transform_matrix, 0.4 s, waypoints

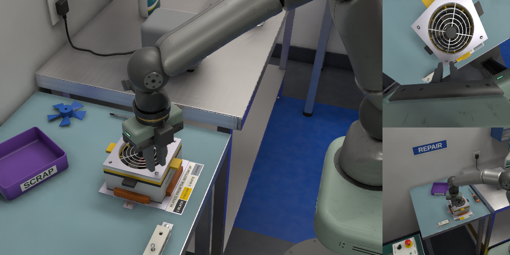R 475 275 917, 0 0 -100, -53 -85 0, 16. Base. Camera 191 894 1586, 24 -72 -65, -95 -32 0
matrix: 0.849 -0.528 -0.002 0.475 -0.528 -0.849 -0.002 0.275 -0.001 0.003 -1.000 0.917; gripper: 0.016
base: 0.000 0.000 0.000

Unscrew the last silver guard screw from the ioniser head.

matrix: 0.850 -0.527 -0.002 0.475 -0.527 -0.850 -0.002 0.275 -0.001 0.003 -1.000 0.893
